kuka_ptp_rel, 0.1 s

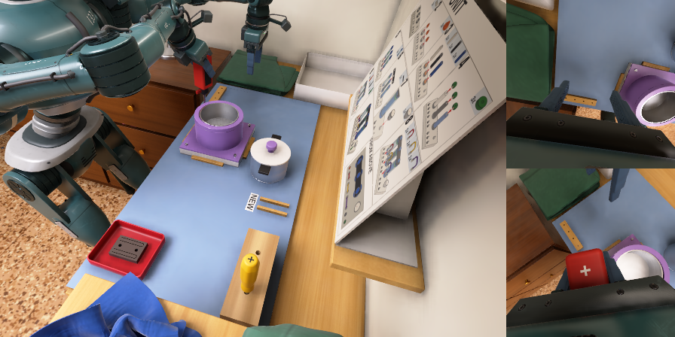R joints 106 -10 -91 98 82 -61 47, 319 234 203, 21 48 -85, 92 -39 1, 42. L joints 90 69 -78 102 93 -102 33, 436 365 183, -1 0 -100, 0 -100 0, 76. Torso joints 389. Base. Camera 662 -544 654, -15 68 -71, 96 28 7

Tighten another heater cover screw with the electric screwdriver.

R: PTP_REL {A1 0.34, A2 0.32, A3 0.52, A4 0.30, A5 0.37, A6 -0.38, A7 -0.08}
R: GRIP(32.2)
L: PTP_REL {A1 0.06, A2 0.03, A3 0.03, A4 0.19, A5 0.02, A6 -0.06, A7 0.16}
